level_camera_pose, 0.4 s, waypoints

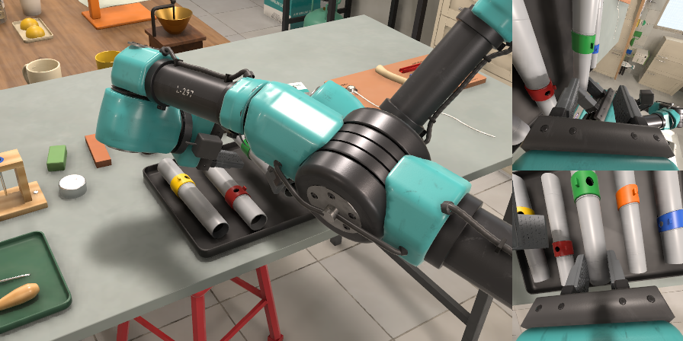R 60 549 767, -26 85 46, 87 0 49, 31. L -13 498 791, 84 39 37, 36 -92 16, 56. Camera 616, 1 57 82, 100 -2 0
R515637442474585546587500549031 L497625448584539537536408516056

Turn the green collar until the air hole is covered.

R524630433466581548581499559000 L499625450585539536536408515056
